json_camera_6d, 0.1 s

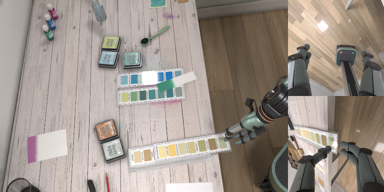R 296 142 1240, -46 55 70, 87 11 49, 22, tips 0 -20 145, 12 19 146, -12 19 147. L 549 438 791, 14 51 85, -73 -53 44, 126, tips 0 75 145, 12 -74 147, -12 -74 147. Camera 1193, -14 -51 -85
{"right": {"position": [0.296, 0.142, 1.240], "rotation": [-0.189, -0.829, 0.526, 0.867, 0.110, 0.485], "gripper": 0.022, "thumb": [0.000, -0.020, 0.145], "index": [0.012, 0.019, 0.146], "middle": [-0.012, 0.019, 0.147]}, "left": {"position": [0.549, 0.438, 0.791], "rotation": [-0.673, 0.678, -0.295, -0.726, -0.530, 0.438], "gripper": 0.126, "thumb": [0.000, 0.075, 0.145], "index": [0.012, -0.074, 0.147], "middle": [-0.012, -0.074, 0.147]}}

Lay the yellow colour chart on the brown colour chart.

{"right": {"position": [0.290, 0.143, 1.241], "rotation": [-0.112, -0.845, 0.522, 0.906, 0.129, 0.403], "gripper": 0.022, "thumb": [0.000, -0.020, 0.145], "index": [0.012, 0.019, 0.146], "middle": [-0.012, 0.019, 0.147]}, "left": {"position": [0.549, 0.439, 0.791], "rotation": [-0.674, 0.678, -0.296, -0.726, -0.530, 0.438], "gripper": 0.126, "thumb": [0.000, 0.075, 0.145], "index": [0.012, -0.074, 0.147], "middle": [-0.012, -0.074, 0.147]}}
